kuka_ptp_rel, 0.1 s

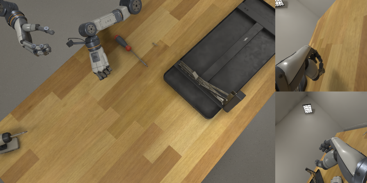R joints 56 53 -53 129 -159 33 -36, 466 -1 396, 22 98 0, 98 -22 0, 40, tips 15 19 124, 21 74 125, 4 75 126, -12 75 122, -28 77 109. L joints 20 23 -40 114 -13 -89 37, 466 150 65, 15 32 -94, -98 -3 -17, 0, tips 17 -36 106, 19 -52 108, 6 -44 68, -10 -41 60, -22 -41 54. Torso joints 688. Camera 956 315 1205, -33 -2 -94, 4 100 -3

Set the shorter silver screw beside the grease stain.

R: GRIP(40.3)
L: PTP_REL {A1 1.46, A2 -1.41, A3 -2.68, A4 -2.79, A5 -0.30, A6 1.19, A7 -2.69}
